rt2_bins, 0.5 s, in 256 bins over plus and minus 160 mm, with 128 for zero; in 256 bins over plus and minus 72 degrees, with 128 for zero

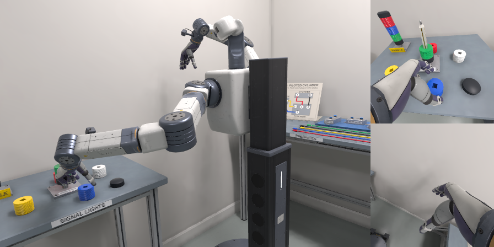R 430 -40 1260, 0 0 -100, 100 0 0, 96, tips 15 -12 123, 21 106 124, 4 106 125, -13 107 122, -28 104 102. L 203 666 888, 19 -46 -87, -93 -37 0, 78, tips 15 0 124, 24 -93 126, 6 -93 126, -10 -40 66, -21 -39 59. Base. Camera -720 919 1261, 77 -61 -21, -63 -77 -6

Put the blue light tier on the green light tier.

0 128 128 128 128 128 128 0 128 128 128 128 128 128 128 128 128 128 128 128 128 128 128 128 128 114 128 128 128 75 128 123 128 128 131 128 128 132 128 128 128 128 128 128 128 128 128 128
